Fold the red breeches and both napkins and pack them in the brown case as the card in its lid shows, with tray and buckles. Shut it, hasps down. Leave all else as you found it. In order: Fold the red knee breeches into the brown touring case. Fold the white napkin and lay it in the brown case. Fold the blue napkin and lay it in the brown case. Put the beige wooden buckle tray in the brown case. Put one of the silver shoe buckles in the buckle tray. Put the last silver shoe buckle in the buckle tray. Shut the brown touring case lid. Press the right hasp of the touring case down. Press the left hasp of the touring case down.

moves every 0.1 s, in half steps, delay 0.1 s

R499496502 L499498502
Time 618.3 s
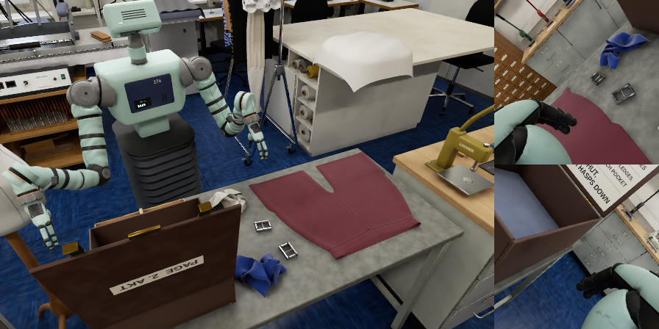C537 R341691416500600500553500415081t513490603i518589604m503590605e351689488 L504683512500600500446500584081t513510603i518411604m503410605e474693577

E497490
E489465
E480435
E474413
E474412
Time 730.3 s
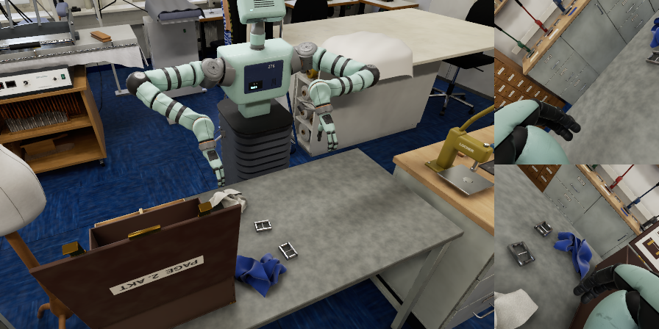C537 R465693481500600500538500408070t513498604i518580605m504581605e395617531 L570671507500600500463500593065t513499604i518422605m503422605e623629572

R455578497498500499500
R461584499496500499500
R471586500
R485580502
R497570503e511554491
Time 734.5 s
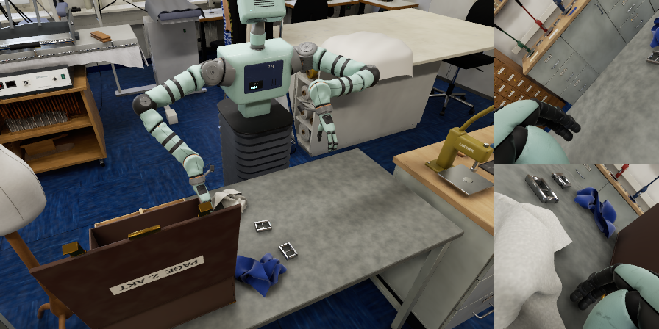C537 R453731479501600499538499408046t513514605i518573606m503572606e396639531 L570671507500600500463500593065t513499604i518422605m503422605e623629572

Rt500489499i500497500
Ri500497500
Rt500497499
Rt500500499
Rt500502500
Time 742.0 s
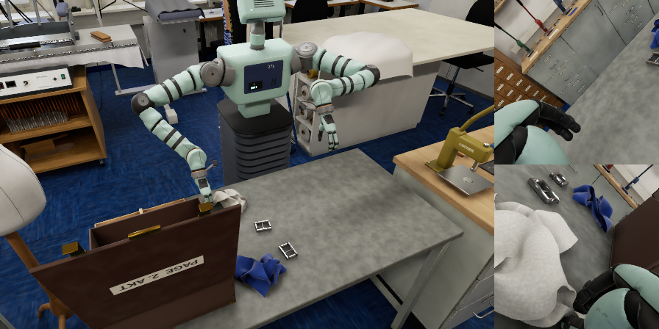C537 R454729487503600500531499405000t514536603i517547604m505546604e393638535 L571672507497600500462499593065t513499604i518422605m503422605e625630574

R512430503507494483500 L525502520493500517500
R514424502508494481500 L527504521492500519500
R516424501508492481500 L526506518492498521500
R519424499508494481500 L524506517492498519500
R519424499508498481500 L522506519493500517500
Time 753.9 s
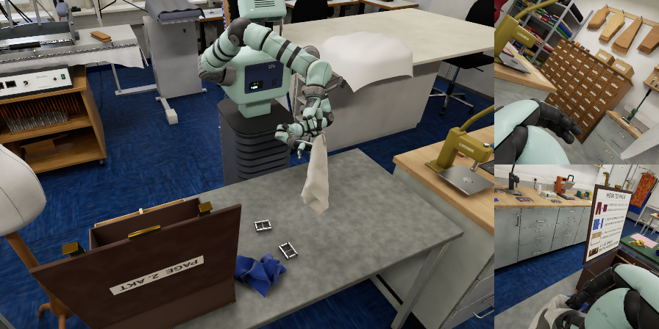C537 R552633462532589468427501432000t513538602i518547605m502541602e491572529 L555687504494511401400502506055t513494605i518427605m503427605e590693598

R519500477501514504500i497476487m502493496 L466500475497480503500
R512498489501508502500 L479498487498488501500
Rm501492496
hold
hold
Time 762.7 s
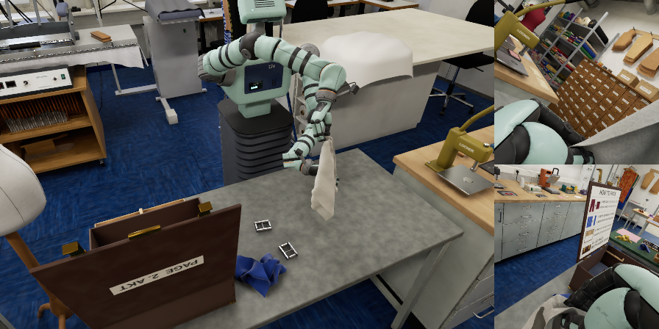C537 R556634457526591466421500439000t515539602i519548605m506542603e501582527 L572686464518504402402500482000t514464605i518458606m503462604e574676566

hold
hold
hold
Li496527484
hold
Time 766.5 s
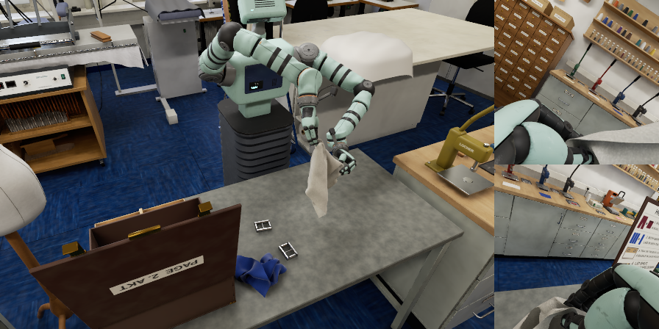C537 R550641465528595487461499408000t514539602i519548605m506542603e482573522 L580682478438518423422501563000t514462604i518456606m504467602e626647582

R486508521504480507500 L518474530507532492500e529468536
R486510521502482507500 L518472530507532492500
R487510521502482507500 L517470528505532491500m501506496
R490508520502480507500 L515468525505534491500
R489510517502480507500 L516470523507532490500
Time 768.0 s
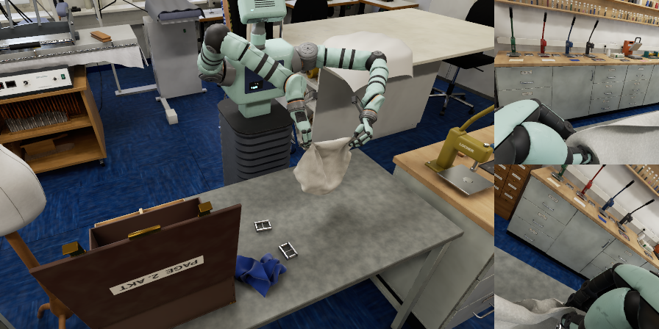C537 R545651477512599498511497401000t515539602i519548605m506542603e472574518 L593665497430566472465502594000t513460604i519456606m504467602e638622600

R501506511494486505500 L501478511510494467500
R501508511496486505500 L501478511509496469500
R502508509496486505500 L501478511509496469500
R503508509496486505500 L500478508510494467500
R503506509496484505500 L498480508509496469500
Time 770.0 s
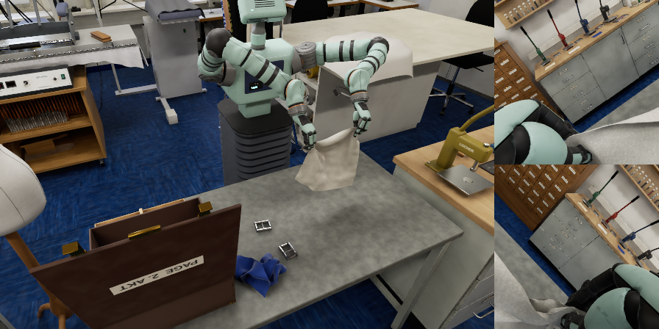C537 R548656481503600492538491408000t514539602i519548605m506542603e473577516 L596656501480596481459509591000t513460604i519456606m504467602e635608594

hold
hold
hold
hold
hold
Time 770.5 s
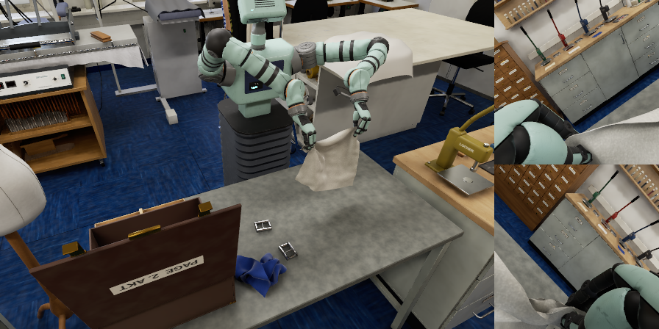C537 R548656481503600492538491408000t514539602i519548605m506542603e473577516 L596656501480596481459509591000t513460604i519456606m504467602e635608594

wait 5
R496502501504500495500 L496492499501500498500
R496508499505502489500 L493484496502500494500
R495514494507504483500 L490478493503500490500
R496520493511506478500 L486474490503500490500
R494526492512506472500 L483468487503500488500
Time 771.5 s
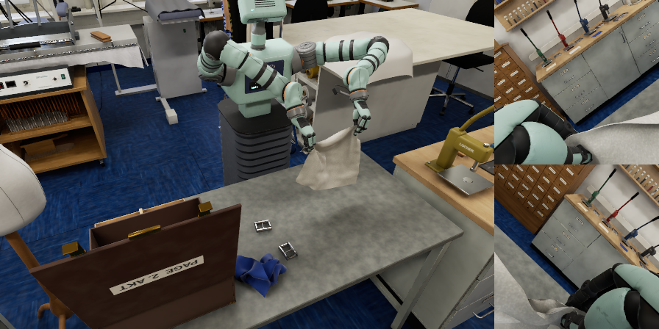C537 R548658480510599496536492407000t514539602i519548605m506542604e470579514 L595654500483597482460510591000t513460604i519456606m504467602e633606592

R496528493513508470500 L483466487505500485500
R496528493515508469500 L482466484503500484500
R496528493516508467500 L480468484503500484500e474474467
R498526491514508467500 L480470484503500484500
R500524492513508469500 L479474486502500486500
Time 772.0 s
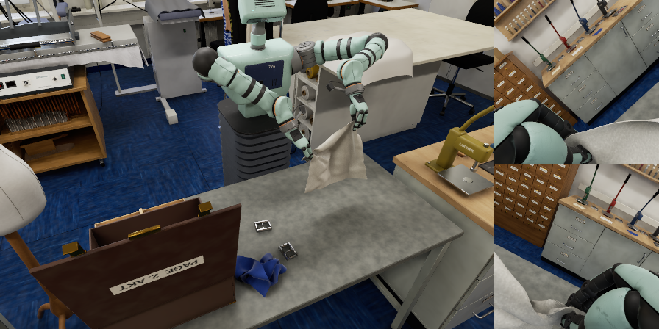C537 R548666478537592507527496404000t514539602i519548605m506541604e461590507 L591646496496599486461512591000t513460604i519456606m504467602e628600584

R500524494512508468500 L479476486504500487500
R500524494510510467500 L480478484504500487500
R501522496506512466500 L480480484502500486500
R503520497504514466500 L478480483501500488500
R505520497502514465500e468604495 L475480484501500488500t505467478
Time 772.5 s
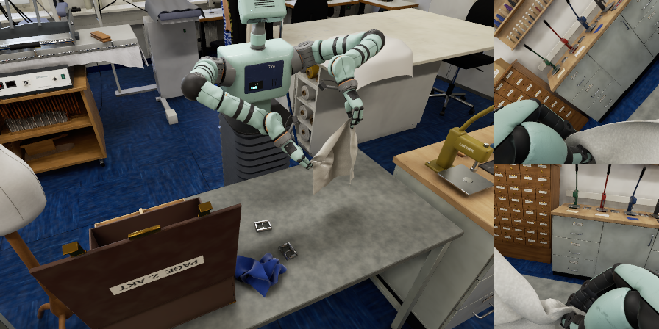C537 R550673476564576511518500402000t514539602i519548605m506541604e451609501 L587640491509599489463514592000t513459604i519456606m504466602e621595576

R507520498501514467500e472614502 L477482485501500488500
R509518498501516467500i497475487e478618510 L476484483501500488500
R511518499502516465500e484616518 L476486483503500488500
R511516499501514469500e491608524 L477488485503500490500
R508512500502512473500t504529482e496596528 L478490489501500490500
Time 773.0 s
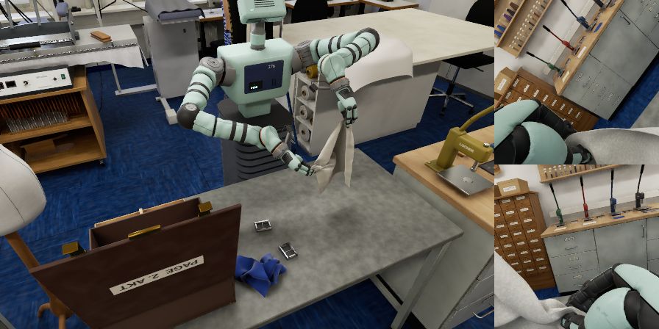C537 R552678474585552502503499400000t514539602i518548605m506541604e443638502 L581636485520598491465516592000t513459604i519456606m504466602e612592568

R508508502502508480500e499576525 L486492492500500492500
R505504504500506485500e503554520 L491494495
R503502503t504529481 L496496499501502498500
R503498503
hold
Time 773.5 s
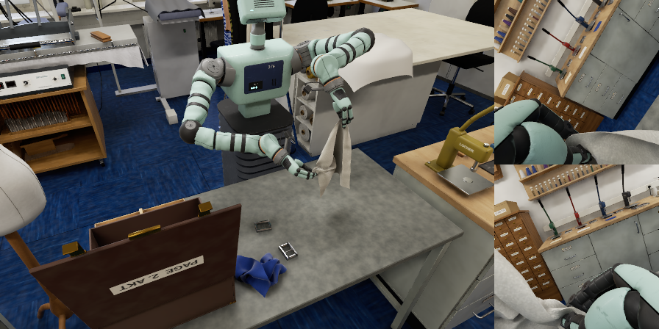C537 R554681473592538497496500400000t514539602i518548606m506541604e443655508 L577635482526596492466516593000t513459604i519456606m504466602e607591565

R501496502501500498500 L499498504
hold
hold
hold
hold
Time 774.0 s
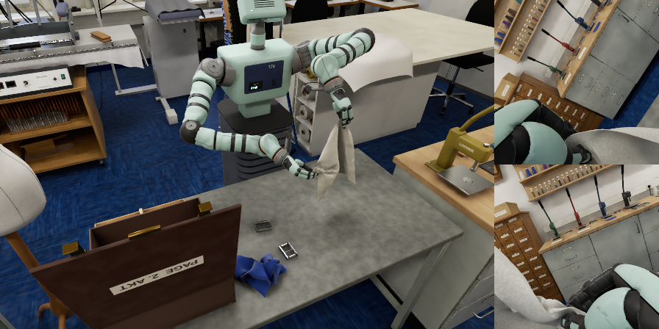C537 R554680473593537497496501400000t514539602i518548606m506541604e443655508 L577635482526596492466516593000t513459604i519456606m504466602e607591565

R501498504 L503496503
hold
L503498505
R501496502 L501498504
hold
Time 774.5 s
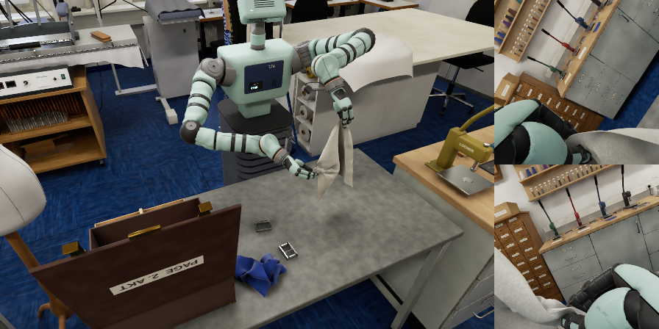C537 R554681473593537497496501400000t514539602i518548606m506541604e443656508 L577635482525596492466516593000t513459604i519456606m504466602e607591565

hold
hold
Rt503524485i498478489m498493496
Rt500503497i499496497m498506500
Rt499476502i500517500m499524502
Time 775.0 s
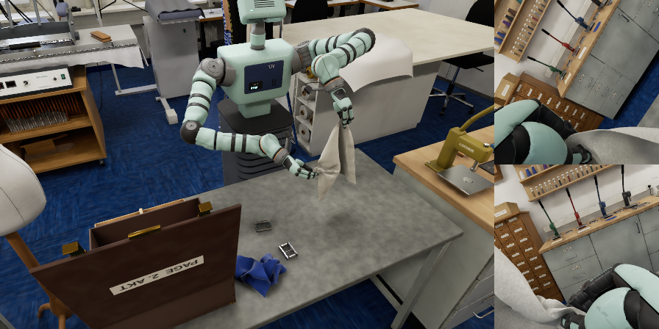C537 R555680473593537497496501400000t514539602i518548606m506541604e443655508 L577635482525596492466516593000t513459604i519456606m504466602e607591565

Rt499467502i500523500m499527502
Rt499467502i500525500m498522501
Rt500482500i500513499m499514499
Rt500494500m499507500
Rm500503500
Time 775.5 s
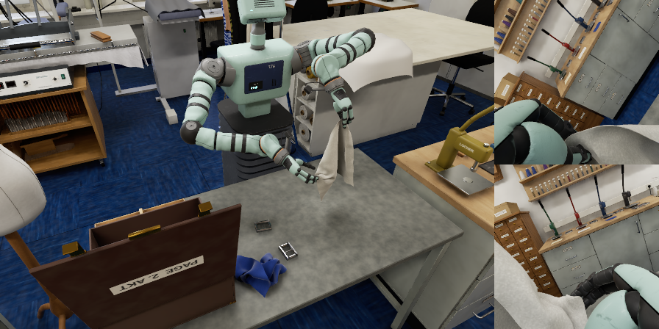C537 R555680473593537497496501400053t513506604i518573605m504570605e443656508 L577635482525596492466516593000t513459604i519456606m504466602e607591565

hold
hold
hold
hold
hold
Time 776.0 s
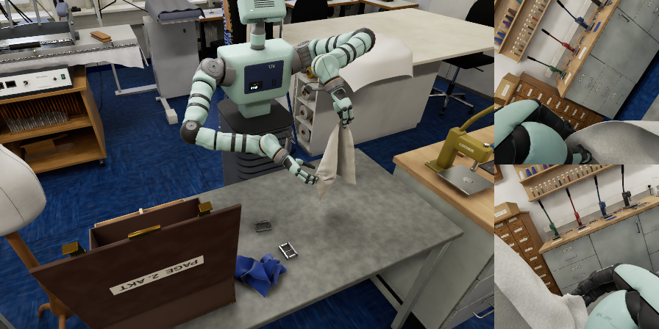C537 R555680473593537497496501400056t513505605i518574605m503573605e443656508 L577635482525596492466516593000t513459604i519456606m504466602e607591565

hold
R477500506497504495500e478526517
R453502509497508489500e456550537
R443500510498508485500e450556548
R443502510499508483500e453556553
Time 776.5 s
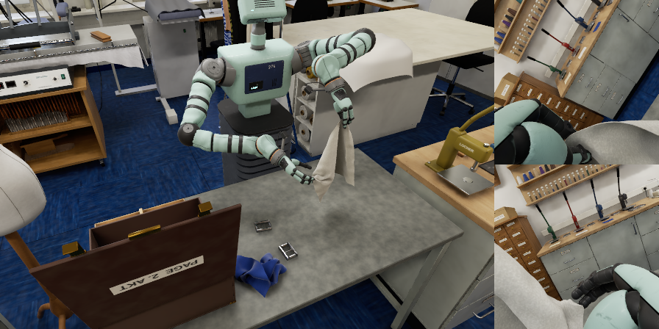C537 R550681474594534494493500400056t513505605i518574605m503573605e438661512 L578635482525596492466516593000t513459604i519456606m504466602e607591565

R445504511497508482500e456556556
R450502508496508484500e463552556
R469500506e479532536
R491498503
hold
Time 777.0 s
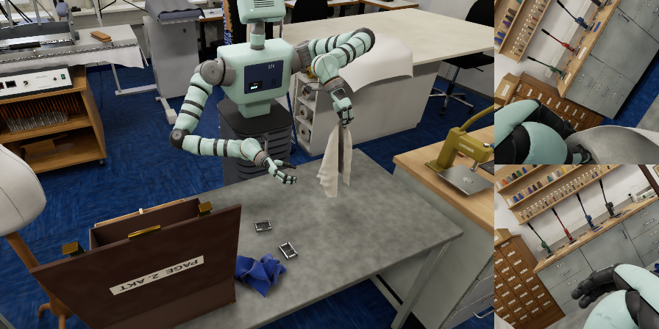C537 R536682476597522487487500401056t513505605i518574605m503573605e427673525 L577635483526596492466516593000t513459604i519456606m504466602e607591565

hold
hold
hold
hold
hold
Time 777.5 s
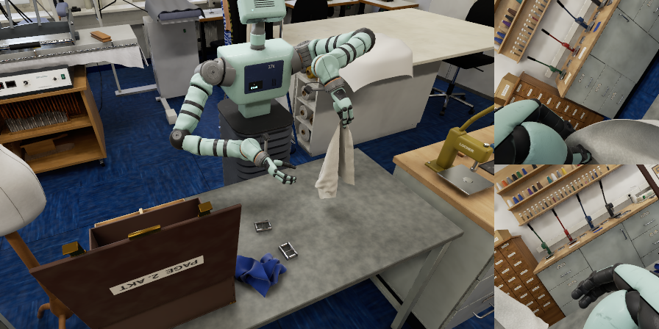C537 R536682476597521487487500401056t513505605i518574605m503573605e427673525 L577635482526596492466516593000t513459604i519456606m504466602e607591565

hold
hold
hold
hold
hold
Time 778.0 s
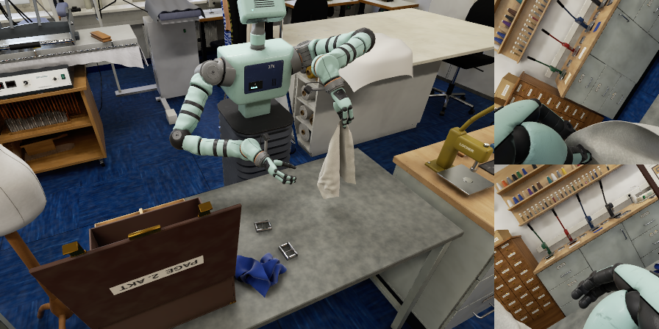C537 R536682476597521487487500401056t513505605i518574605m503573605e427673525 L577635482526596492466516593000t513459604i519456606m504466602e607591565

hold
hold
hold
hold
hold
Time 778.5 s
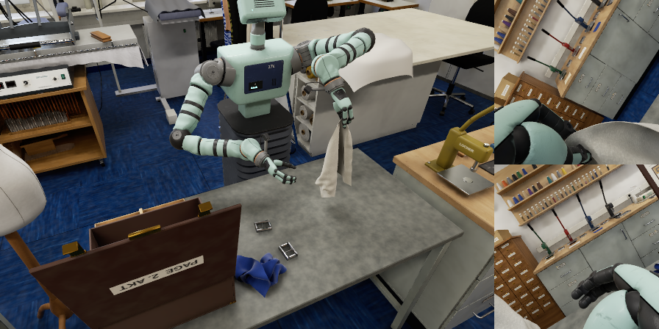C537 R536682476597521487487500401056t513505605i518574605m503573605e427673525 L577635482526596492466516593000t513459604i519456606m504466602e607591565

hold
hold
hold
hold
hold
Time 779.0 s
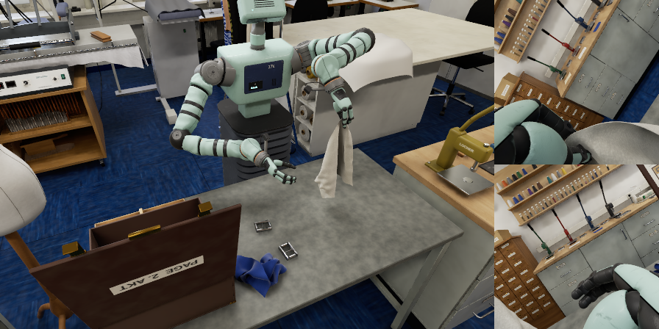C537 R536682476597521487487500401056t513505605i518574605m503573605e427673525 L577635482526596492466516593000t513459604i519456606m504466602e607591565

hold
hold
hold
hold
hold
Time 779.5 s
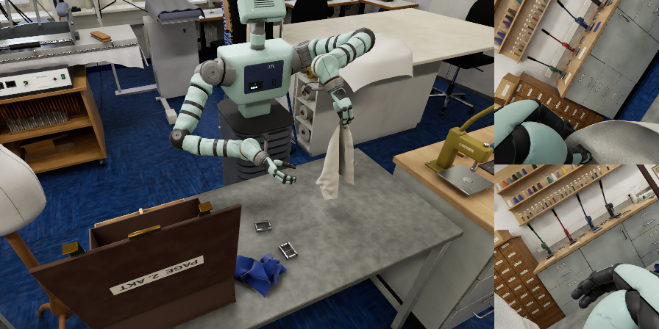C537 R536682476597521487487500401056t513505605i518574605m503573605e427673525 L577635482526596492466516593000t513459604i519456606m504466602e607591565

hold
hold
hold
hold
hold
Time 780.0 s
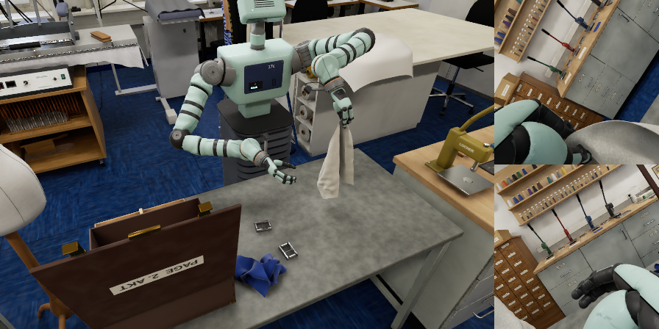C537 R536682476597521487487500401056t513505605i518574605m503573605e427673525 L577635482526596492466516593000t513459604i519456606m504466602e607591565

hold
hold
hold
hold
hold
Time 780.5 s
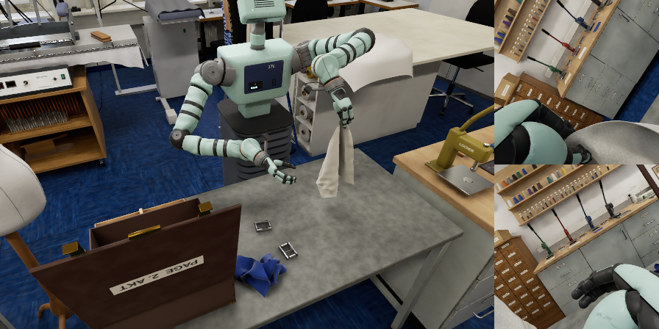C537 R536682476597521487487500401056t513505605i518574605m503573605e427673525 L577635482526596492466516593000t513459604i519456606m504466602e607591565

hold
hold
hold
hold
hold
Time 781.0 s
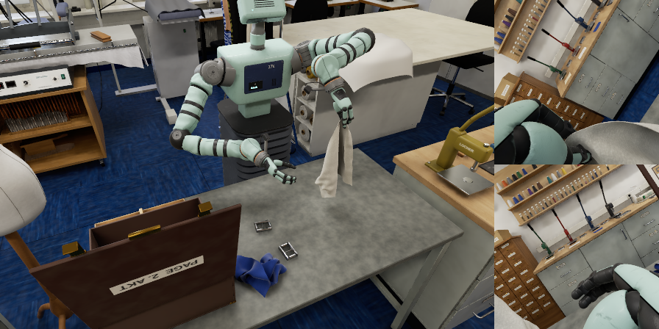C537 R536682476597521487487500401056t513505605i518574605m503573605e427673525 L577635482526596492466516593000t513459604i519456606m504466602e607591565

hold
hold
hold
hold
hold
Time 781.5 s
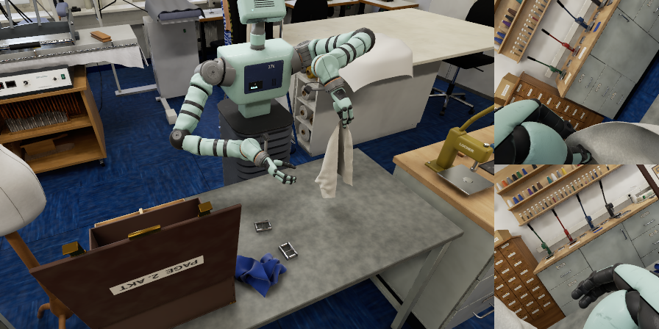C537 R536682476597521487487500401056t513505605i518574605m503573605e427673525 L577635482526596492466516593000t513459604i519456606m504466602e607591565

hold
hold
hold
hold
hold
hold
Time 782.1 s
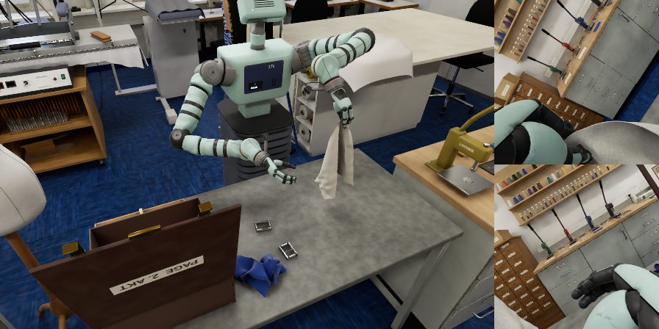C537 R536682476597521487487500401056t513505605i518574605m503573605e427673525 L577635482526596492466516593000t513459604i519456606m504466602e607591565

hold
hold
hold
hold
hold
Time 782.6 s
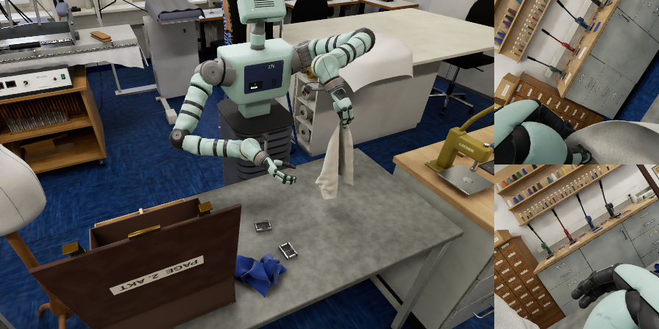C537 R536682476597521487487500401056t513505605i518574605m503573605e427673525 L577635482526596492466516593000t513459604i519456606m504466602e607591565

hold
hold
hold
hold
hold
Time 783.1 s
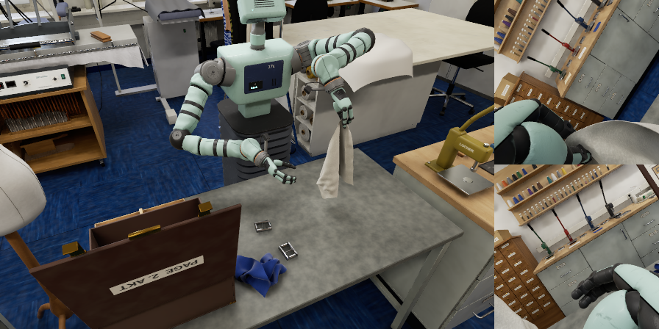C537 R536682476597521487487500401056t513505605i518574605m503573605e427673525 L577635482526596492466516593000t513459604i519456606m504466602e607591565

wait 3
R501496504501504498500t500503500i500495501m500497500 L498496501500494500500
R501496504499506498500t500505500m500498500e511520514 L495494503500488500500
R501494504499508498500t501517499i499488500m500494499e513526520 L491492503500482500500
R500494506499510498500t500503500i500498500m500497500 L487492500498478499500
R500492506497512497500t500511499i500493499m500494499e519534527 L485490500498472499500
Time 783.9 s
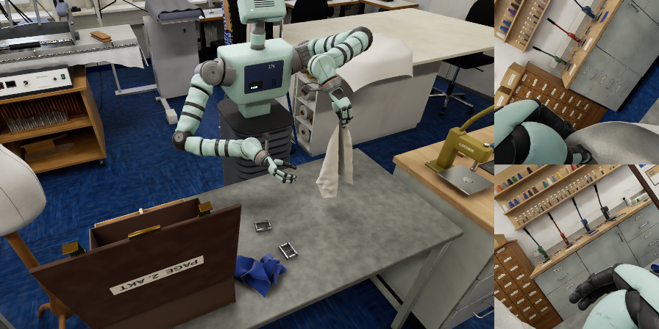C537 R537681476596520482482500402040t513515604i518565605m504569605e428677528 L576634482526596495457516589000t513459604i519455606m504466602e604589563

R502492509497514495500t499495500i500503500m500500501e526540533 L483490501500468500500
R502492509499516496500i500503500m500501500e528538533 L483490501500468500500
R502492509499516496500e530534534 L483490501501466498500
R502492509497514495500e532534534 L483490501501466498500
R502492507497514495500e534532535 L485490502500468500500
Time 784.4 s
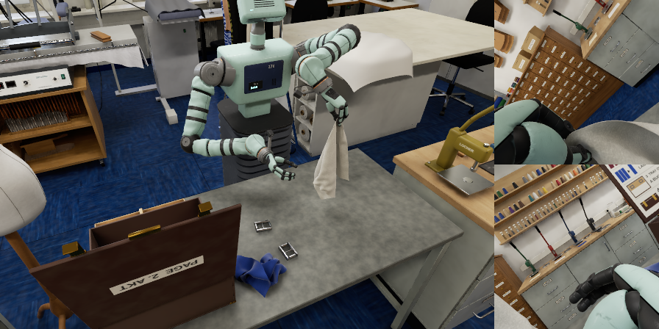C537 R537680477594516469469499405044t512512604i518568605m504568605e434686536 L571633482527596503432517571000t514459604i519455606m504467602e590585558

R502490507497516495500e535530535 L485490500500468500500
R503490509497516495500e535528535 L485490500498466499500
R503492509499516496500e537526536 L485490502498466499500
R502492507499516496500e537522536 L483490501500468500500
R502492507497514495500e537520536 L483488501500468500500
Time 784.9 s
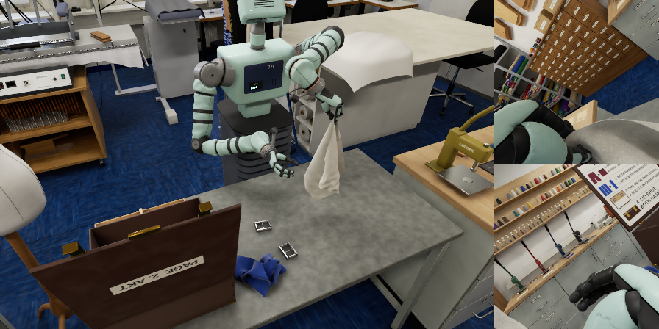C537 R537678478589511456455500411045t512511604i518568605m504568605e443694546 L567631482524596511413516546000t514459604i519455606m504467602e574585554

R503492509497514495500e537518536 L485490502498468499500
R502492507497514495500 L487492502499470498500
R502492507499512498500 L491492503501478498500
L494496505500490500500e481528488
L499498504e503524488
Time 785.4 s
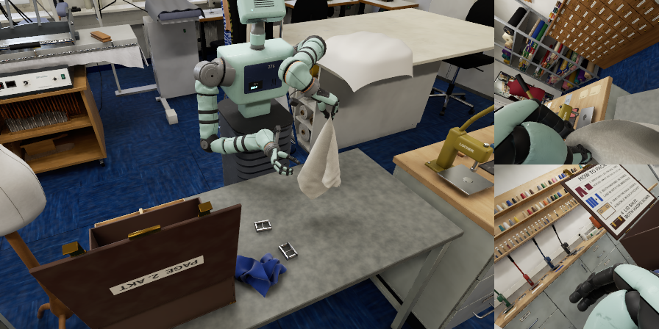C537 R537676479583508445445500416045t512511604i518568605m504568605e452698555 L563629481521596517404517522000t514459604i519455606m504467601e558592550

Le513524491
Le512526489
Le509526490
L501496504500496500500
R501496504499504498500 L497496503500492500500
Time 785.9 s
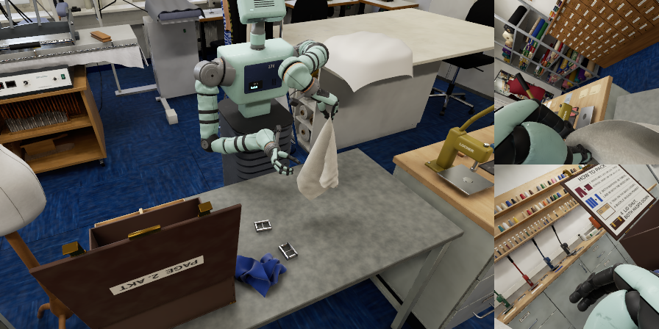C537 R537676479583508445445500416045t512511604i518568605m504568605e453698555 L563629481520596517404517522000t514459604i519455606m504467601e561598548

L494496505498490499500
R501496504500502500500 L498496508501492498500
R501496502
hold
L503498505498500499500
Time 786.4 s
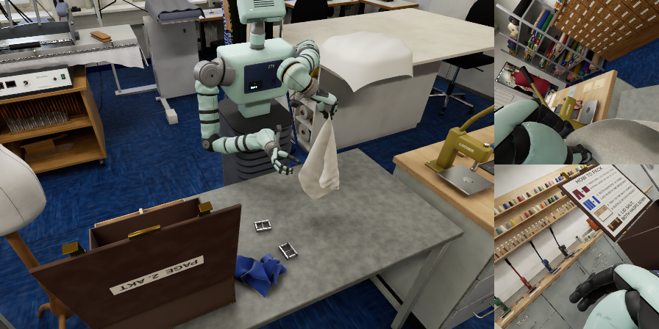C537 R537676479582507443443500418045t512511604i518568605m504568605e454699556 L562629481520596519403517516000t514459604i519455606m504467601e553602548

hold
hold
hold
hold
L500496506
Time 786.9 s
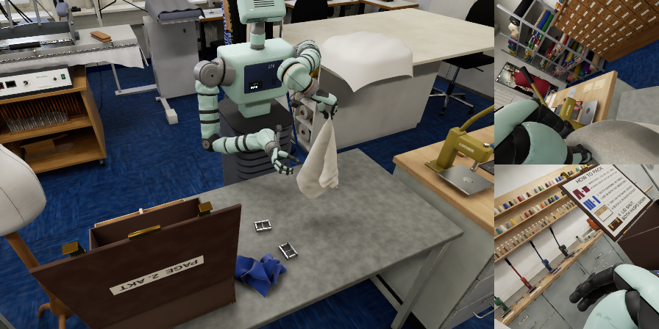C537 R537676479582507443443500418045t512511604i518568605m504568605e454699556 L562629481520596518403517516000t514459604i519455606m504467601e554601548

hold
hold
hold
hold
hold
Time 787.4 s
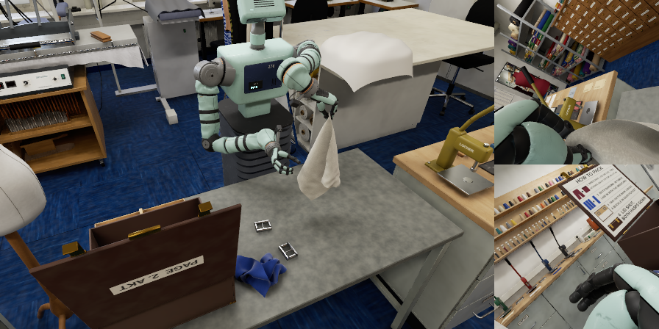C537 R537676479582507443443500418045t512511604i518568605m504568605e454699556 L562629481520596518403517516000t514459604i519455606m504467601e554601548

hold
hold
hold
hold
hold
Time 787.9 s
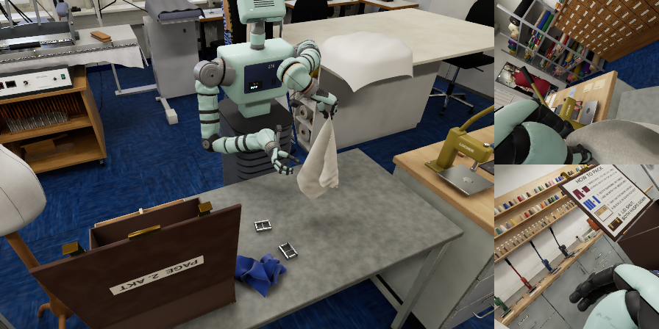C537 R537676479582507443443500418045t512511604i518568605m504568605e454699556 L562629481520596518403517516000t514459604i519455606m504467601e554601548

hold
hold
hold
hold
hold
